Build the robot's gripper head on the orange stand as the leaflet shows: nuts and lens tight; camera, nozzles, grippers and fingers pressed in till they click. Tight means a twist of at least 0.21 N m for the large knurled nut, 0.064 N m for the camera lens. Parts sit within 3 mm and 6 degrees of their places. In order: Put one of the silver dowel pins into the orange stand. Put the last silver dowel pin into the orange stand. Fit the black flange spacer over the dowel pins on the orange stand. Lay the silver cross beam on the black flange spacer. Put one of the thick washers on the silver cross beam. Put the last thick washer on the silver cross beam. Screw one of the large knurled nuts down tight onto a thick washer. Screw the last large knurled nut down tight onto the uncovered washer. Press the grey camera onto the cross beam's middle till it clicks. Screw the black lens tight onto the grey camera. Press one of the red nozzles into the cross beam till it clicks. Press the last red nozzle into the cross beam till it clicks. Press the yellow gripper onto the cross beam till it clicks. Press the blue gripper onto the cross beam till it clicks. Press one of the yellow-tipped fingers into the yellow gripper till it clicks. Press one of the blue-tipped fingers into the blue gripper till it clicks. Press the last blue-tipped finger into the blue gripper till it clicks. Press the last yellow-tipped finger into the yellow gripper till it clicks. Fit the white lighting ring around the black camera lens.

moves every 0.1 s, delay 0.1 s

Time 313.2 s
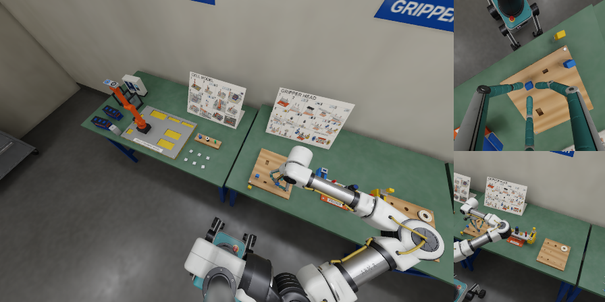C562 R565714321500600500489500599030t500478700i518511699m482511700e627633254

R498522499
R498522499
R498521500e501510501
R499519500e501508500
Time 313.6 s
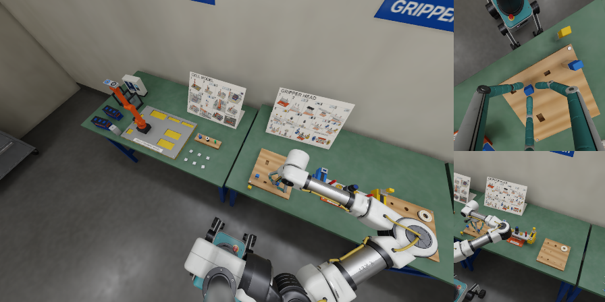C562 R565722321500600500489500599030t500478700i518511699m482511700e627637255

R499516500
R499514499
R499511499
R499507500t500505500i496498500m505497500
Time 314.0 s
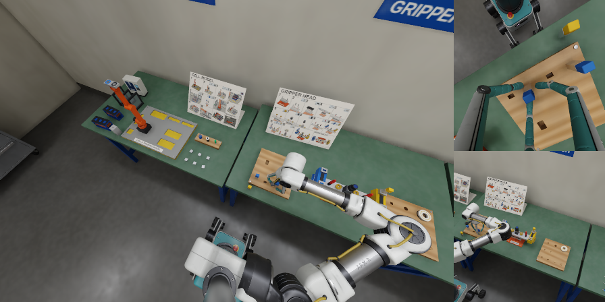C562 R565729322500600500489500599030t500478700i518511699m482511700e628641256

hold
Rt500505500m505496500
Rt500505500i496498500m505497500
Rt500505500i496498501m505497500
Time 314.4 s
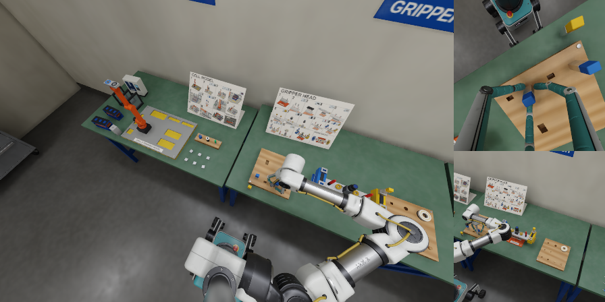C562 R565731322500600500489500599020t500484700i515509699m487508700e628642256

Rt500501499i496498500m501499499
Rt500502500i499499500m502498499
Rt500506498i495496497m508495497
Rt500511497i490494496m513492495
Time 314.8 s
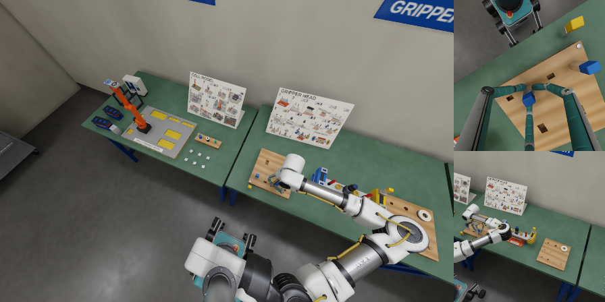C562 R565731322500600500489500599016t500485700i512507700m488507700e628642256

Ri489494496m513492495
hold
hold
R498491499t500508497i492495497m510492496
